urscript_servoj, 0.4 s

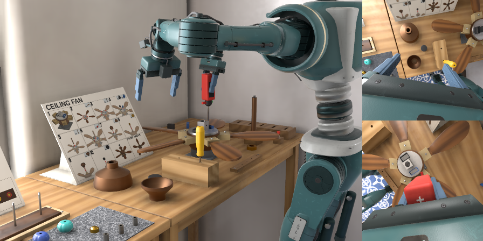R joints 90 41 -96 83 98 -70 -30, 551 -185 1038, 9 24 -97, 94 -35 1, 42. L joints 103 74 -100 118 87 -71 20, 445 297 1103, 31 -15 -94, -42 -91 0, 110. Torso joints 500. Base. Camera -422 1430 1358, 55 -80 -23, -83 -56 -1
servoj([1.5672, 0.7184, -1.6818, 1.4466, 1.7043, -1.2299, -0.5160]) # right
rq_move(158) # right
servoj([1.7893, 1.2941, -1.7432, 2.0678, 1.5234, -1.2434, 0.3503]) # left
rq_move(1) # left
set_torso([0.500])
set_base([0.000, 0.000, 0.0000])

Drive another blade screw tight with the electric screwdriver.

servoj([1.5511, 0.7184, -1.6847, 1.4425, 1.6990, -1.2129, -0.5216]) # right
rq_move(181) # right
servoj([1.7893, 1.2890, -1.7430, 2.0632, 1.5247, -1.2450, 0.3506]) # left
rq_move(0) # left
set_base([0.000, 0.000, 0.0002])
